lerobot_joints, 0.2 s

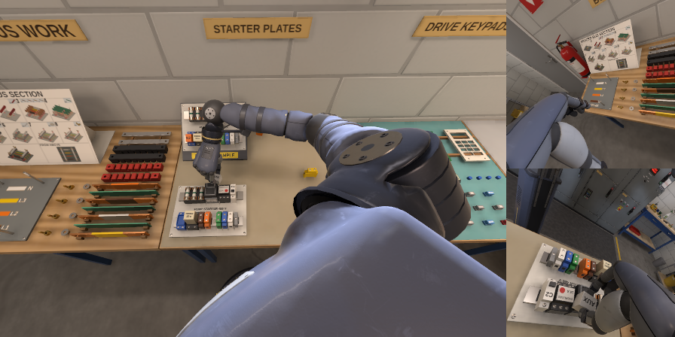R joints 37 42 -48 88 91 -87 -88, 443 -200 121, 0 0 -100, -48 88 0, 9, tips 15 30 124, 16 63 126, 7 45 63, -10 43 56, -22 41 51. L joints 43 60 -11 118 62 -101 30, 495 359 431, 0 0 -100, -100 0 0, 96, tips 15 12 123, 21 -106 124, 4 -106 125, -13 -107 122, -28 -104 102. Torso joints 910. Base. Head -44 57. Camera 100 -48 727, 39 -37 -84, -69 -72 0
{"right_j1.pos": 37.1, "right_j2.pos": 42.1, "right_j3.pos": -48.5, "right_j4.pos": 87.9, "right_j5.pos": 90.7, "right_j6.pos": -86.9, "right_j7.pos": -88.2, "right_grip.pos": 10, "right_thumb_x.pos": 15.2, "right_thumb_y.pos": 29.6, "right_thumb_z.pos": 124.4, "right_index_x.pos": 15.8, "right_index_y.pos": 62.9, "right_index_z.pos": 125.5, "right_middle_x.pos": 6.8, "right_middle_y.pos": 45.3, "right_middle_z.pos": 62.6, "right_ring_x.pos": -10.0, "right_ring_y.pos": 43.3, "right_ring_z.pos": 55.6, "right_little_x.pos": -21.8, "right_little_y.pos": 41.4, "right_little_z.pos": 51.1, "left_j1.pos": 43.3, "left_j2.pos": 60.1, "left_j3.pos": -10.6, "left_j4.pos": 117.7, "left_j5.pos": 61.9, "left_j6.pos": -100.8, "left_j7.pos": 29.6, "left_grip.pos": 100, "left_thumb_x.pos": 15.0, "left_thumb_y.pos": 12.0, "left_thumb_z.pos": 123.1, "left_index_x.pos": 21.1, "left_index_y.pos": -105.6, "left_index_z.pos": 124.2, "left_middle_x.pos": 4.0, "left_middle_y.pos": -106.2, "left_middle_z.pos": 125.3, "left_ring_x.pos": -12.6, "left_ring_y.pos": -106.9, "left_ring_z.pos": 121.5, "left_little_x.pos": -28.1, "left_little_y.pos": -104.4, "left_little_z.pos": 102.2, "t1.pos": 910.0, "forward.pos": 0.0, "left.pos": 0.0, "turn_left.pos": 0.0, "pan.pos": -44.0, "tilt.pos": 57.5}

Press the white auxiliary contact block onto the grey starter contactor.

{"right_j1.pos": 39.8, "right_j2.pos": 38.5, "right_j3.pos": -51.2, "right_j4.pos": 86.2, "right_j5.pos": 89.8, "right_j6.pos": -91.3, "right_j7.pos": -92.9, "right_grip.pos": 0, "right_thumb_x.pos": 17.1, "right_thumb_y.pos": 47.3, "right_thumb_z.pos": 119.3, "right_index_x.pos": 18.2, "right_index_y.pos": 45.3, "right_index_z.pos": 119.1, "right_middle_x.pos": 6.8, "right_middle_y.pos": 45.0, "right_middle_z.pos": 62.6, "right_ring_x.pos": -10.3, "right_ring_y.pos": 42.7, "right_ring_z.pos": 55.8, "right_little_x.pos": -21.4, "right_little_y.pos": 41.4, "right_little_z.pos": 51.2, "left_j1.pos": 43.3, "left_j2.pos": 60.1, "left_j3.pos": -10.5, "left_j4.pos": 117.7, "left_j5.pos": 62.0, "left_j6.pos": -100.8, "left_j7.pos": 29.6, "left_grip.pos": 100, "left_thumb_x.pos": 15.0, "left_thumb_y.pos": 12.0, "left_thumb_z.pos": 123.1, "left_index_x.pos": 21.1, "left_index_y.pos": -105.6, "left_index_z.pos": 124.2, "left_middle_x.pos": 4.0, "left_middle_y.pos": -106.2, "left_middle_z.pos": 125.3, "left_ring_x.pos": -12.6, "left_ring_y.pos": -106.9, "left_ring_z.pos": 121.5, "left_little_x.pos": -28.1, "left_little_y.pos": -104.4, "left_little_z.pos": 102.2, "t1.pos": 910.0, "forward.pos": 0.0, "left.pos": 0.0, "turn_left.pos": 0.0, "pan.pos": -44.0, "tilt.pos": 57.5}
